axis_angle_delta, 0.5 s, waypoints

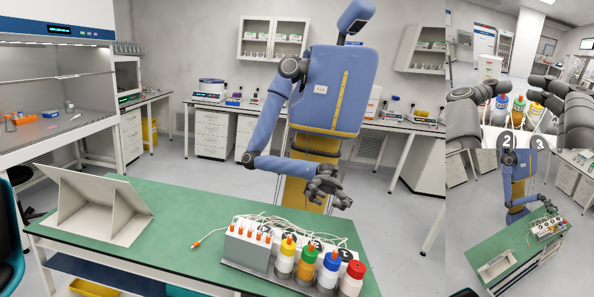R 792 43 263, 100 1 2, 0 -99 14, 25, tips 0 -24 159, 15 23 160, -15 23 160. Base. Camera 1560 -61 718, -86 -32 -38, -37 92 6

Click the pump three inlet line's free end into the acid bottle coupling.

position: -0.1 -1.9 2.2; rotation: -0.77 -0.40 0.49 6.0; gripper: 2.5; thumb: 0.0 0.0 0.0; index: 0.0 0.0 0.0; middle: 0.0 0.1 0.0
base: 0.0 0.0 0.0
